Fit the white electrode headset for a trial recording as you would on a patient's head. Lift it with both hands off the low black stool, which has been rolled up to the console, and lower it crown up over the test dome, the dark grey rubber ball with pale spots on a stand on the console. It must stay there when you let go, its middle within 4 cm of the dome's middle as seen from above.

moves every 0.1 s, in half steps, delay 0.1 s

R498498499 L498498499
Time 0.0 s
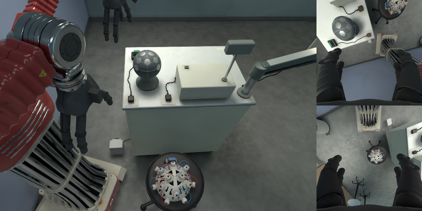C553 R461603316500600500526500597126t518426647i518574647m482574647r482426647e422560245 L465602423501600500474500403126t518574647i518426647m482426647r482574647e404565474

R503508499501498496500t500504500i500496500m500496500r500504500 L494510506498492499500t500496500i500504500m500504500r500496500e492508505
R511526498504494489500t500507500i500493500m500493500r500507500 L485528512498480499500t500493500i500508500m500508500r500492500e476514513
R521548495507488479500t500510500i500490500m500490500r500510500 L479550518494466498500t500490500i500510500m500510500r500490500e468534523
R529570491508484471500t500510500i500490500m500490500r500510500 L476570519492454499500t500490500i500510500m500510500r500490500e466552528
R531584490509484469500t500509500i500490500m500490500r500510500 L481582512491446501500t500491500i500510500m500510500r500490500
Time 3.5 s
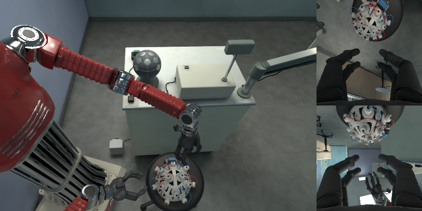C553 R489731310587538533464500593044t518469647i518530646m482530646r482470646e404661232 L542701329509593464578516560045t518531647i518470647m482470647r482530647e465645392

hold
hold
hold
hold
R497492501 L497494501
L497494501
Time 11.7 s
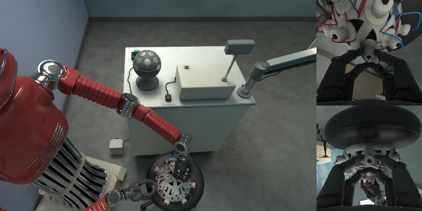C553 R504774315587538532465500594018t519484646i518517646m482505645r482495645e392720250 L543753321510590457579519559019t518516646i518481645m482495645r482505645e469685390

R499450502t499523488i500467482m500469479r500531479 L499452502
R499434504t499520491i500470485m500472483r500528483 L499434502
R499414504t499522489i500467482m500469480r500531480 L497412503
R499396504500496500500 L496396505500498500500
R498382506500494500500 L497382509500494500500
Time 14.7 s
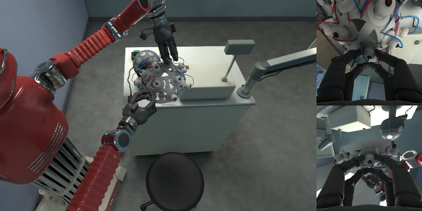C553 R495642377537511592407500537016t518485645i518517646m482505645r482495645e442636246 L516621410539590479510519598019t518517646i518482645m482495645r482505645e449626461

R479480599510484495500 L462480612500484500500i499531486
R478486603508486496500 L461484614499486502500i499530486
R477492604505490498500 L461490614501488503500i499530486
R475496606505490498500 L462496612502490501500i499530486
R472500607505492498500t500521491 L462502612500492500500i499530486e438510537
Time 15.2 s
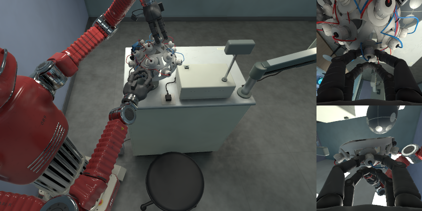C553 R489640404526505597403500526016t518485645i518517646m482505645r482495645e448637269 L507618440541590484498519598019t518517646i518482645m482495645r482505645e436629471

R470506606503494499500 L462508612500494500500i499530486e434510536
R468508599 L465512602i498530486e443514528
R474508584 L474514584i498530486e457514519
R480510567 L481512565i498530486e470512513
R484508550 L485510548i498530486e480510508
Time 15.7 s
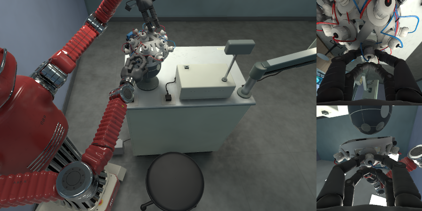C553 R483643426523504597403500523016t519485645i518517646m482505645r482495645e448643288 L500621463541590485496519598019t518517646i518482645m482495645r482505645e424632478

R488504532 L489508530i498530486e488504504
Lt501475487i498530486
L499498502500498500500i498530486
R498494499 Li498530486
Li498530486
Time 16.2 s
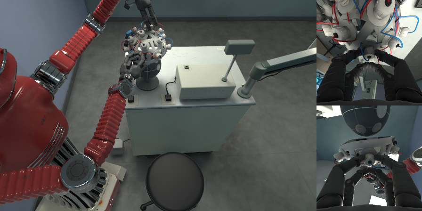C553 R481644432523504597403500524016t519485645i518517646m482505645r482495645e447646295 L498623469541590485495519598019t518517646i518482645m482495645r482505645e421633479

R497500501i500466481 L501502498i498530486
R499510502 L501512498499500502500i498530486
R500524500501500503500 L501526498i498530486
R498538499502500505500 L503540499501500504500i498530486
R496546499502500505500 L503550497502500507500i498530486
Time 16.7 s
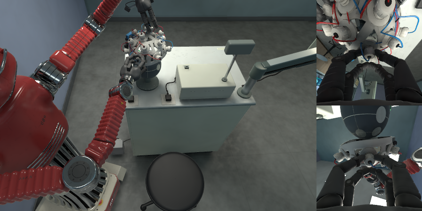C553 R481649432524504597403498524016t519485645i518517646m482505645r482495645e446651295 L498628469540590485495518598019t518517646i518482645m482495645r482505645e419636480

R496552499503498503500 L503554497i498530486
R498552499 L501552498501498503500i498530486
R497552501502500501500 L498552499i498530486
R497546501 L498548499i498530486
R498540499 L499542497499500502500i498530486
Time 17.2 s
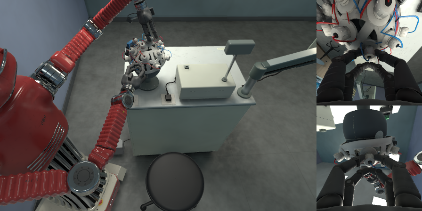C553 R480662432523504597403496524016t519485645i518517646m482505645r482495645e445661295 L498641469538592486495517598019t518517646i518482645m482495645r482505645e415641481

R498532499 L501532498i498529486
R500524500 L499524497i498529486
R498512499 L499514497i498530486
R498504499 Li498530486
Li498530486
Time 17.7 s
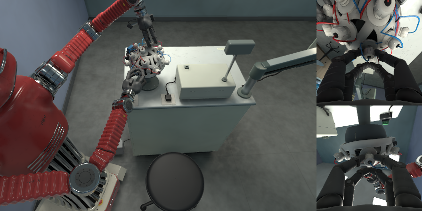C553 R480669432523503597403496524016t519485645i518517646m482505645r482495645e443667296 L498648469537592486495517598019t518517646i518482645m482495645r482505645e412645482

Li498530486
L500502500i498530486
Li498530486
Li498530486
Li497530486
Ri501466481e504488499 Li497530486
Ri501466481 Li497530486
R498494499i501466481 Li497530486
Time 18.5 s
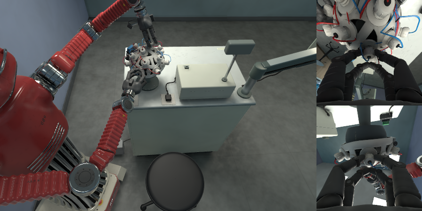C553 R481669432523503597403496524016t519485645i518517646m482505645r482495645e444666296 L499648469537592486495517598019t518517646i518482645m482495645r482505645e412645482

Ri501466481 Li497530486
Ri502466481 Li497530486
Ri502466481e502490501 Li497530486
R498498499i502466481 L500504500i497530486
R498502499i502466481 L500508500i497530486
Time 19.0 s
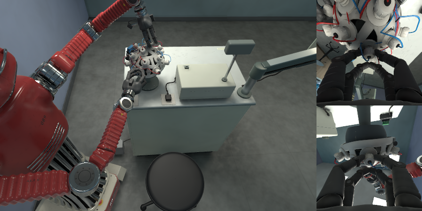C553 R481669432523503597403496523016t519485646i518517646m482505645r482495645e444664296 L499648469537592486495517598019t518517646i518482645m482495645r482505645e412645482

R498506499i502466481 L498512499i497530486e497514497
R500506500t499521490i502466481 L500514500i497530486
R500506500i502466481 L500516500i497530486
R498504499i502466481 L500518500i497531486
R498494499i502467481 L500494500500500500500i497531486
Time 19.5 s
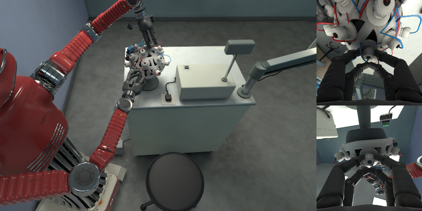C553 R481672432523503597403495524016t519484646i518517646m482505645r482495645e443666296 L498649469538592486495517598019t518515645i518480645m482495645r482505645e412646482

Ri502467481 Li497531486
Ri502467481 Li497532485
Ri502467481 Li497532485
Ri502467481 Li497532485
Ri502467481 Li497532485
Ri502467481 L498494499500500500500i497532485
Ri502467481 Li497532485
Ri502467481 Li497532485
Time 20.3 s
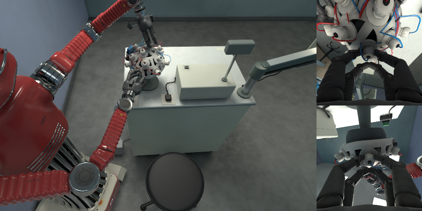C553 R481671432523503597403496524016t519485646i518516646m482505645r482495645e444665296 L498648469537592485496518598019t518516645i518481646m482495645r482505645e412646482

Ri502467481 Li497532485
Ri502467481 L498494499500500500500i497532485
Ri502467481 Li497532485
Rm500470480r500530480 Lr500469479
Rm500471480r500529480 Lm500531478r500470479
R498498499t500519491i500469483m500474482r500526482 L498498499t500479490i500529487m500528481r500473482
Rt500509496i500485494m500489493r500511493 L500500500500498500500t500490496i500514495m500512493r500489493
Rt500499500i500500501m500503500r500497500 Lt500501500i500500501m500497500r500503500
Ri500501500m500504501r500496501 L502502501i500499500m500495500r500504500
R498498499m500504501r500496501 L502502501502498501500r500504501
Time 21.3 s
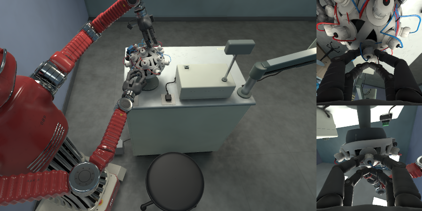C553 R481671432523503597403496523020t519482646i518518647m482507645r482493645e444666296 L499648469538591485496518598023t518518646i518479646m482493645r482508645e412646482

Rt500500499i500500499m500503500r500497500 Lt500500499i500499499m500496500r500503500
Rt500499500i500501500m500503500r500497500 L498498499500498500500t500501500i500499500r500503500
Rt500495500i500506500m500506500r500494500 Lt500506500i500495500m500494501r500506500
Rt499489500i500510500m500513501r500487501 Lt500511501i500491501m500489501r500512501
Rt499490500i500508500m500514501r500486501 Lt500509501i500493501m500486501r500514501
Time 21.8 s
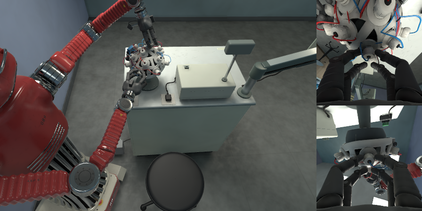C553 R480671432523503597403496523030t519477646i518523646m482515645r482485645e444666296 L499649469537592486494517598033t518524646i518474646m482485646r482515646e412646482

Rt500495500i500504500m500511501r500489501 Lt500504501
Rt500501501i500500501 Lt500499500i500501500
Ri500498500 Lt500497500r500505501
Rt500503500 Lt500497500i500503500r500505501
Rt500499500i500501500m500503500r500497500 Lt500501500i500500501m500497500r500508501
R498496495t500499500m500502500r500498500 L497496501i500501500m500498500
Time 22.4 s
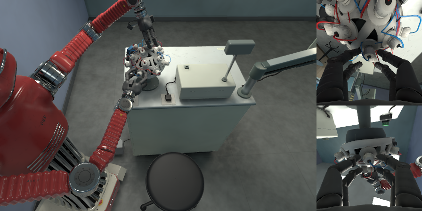C553 R480671432523503597403496523036t518474647i518526646m482525646r482475646e444666296 L499649469538592486494517598038t518526646i518472647m482475647r482522646e412646482

R496496488t500499500i500501500 L497492503t500501500i500501500m500499500
R492496474t500497500i500504500m500504500r500496500 L494486504t500503500i500498499m500497500r500510501
R490496462t500499500i500501500m500501500r500499500 L492478504t500501500i500499500m500499500r500507501
R487496447t500496500i500504500m500504500r500496500 L488470504t500504500i500496500m500496500r500505500
R483496434t500499500i500501500m500501500r500499500 L485462505t500501500i500498500m500498500r500498500
